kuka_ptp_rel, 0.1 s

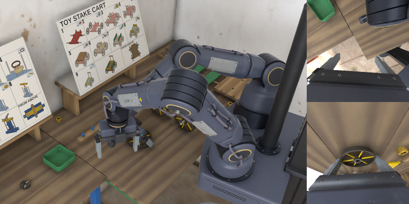R joints -39 88 -2 57 -32 80 -19, 443 62 820, -11 -54 -84, 98 -21 0, 103. L joints 40 24 37 113 -43 54 -23, 402 299 981, 0 0 -100, -71 -71 0, 110. Torso joints 576. Base. Camera -80 1102 1967, 32 -70 -64, -89 -46 6

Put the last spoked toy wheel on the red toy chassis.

R: PTP_REL {A1 -0.15, A2 -3.05, A3 0.31, A4 2.62, A5 0.21, A6 -0.46, A7 0.02}
R: GRIP(93.3)
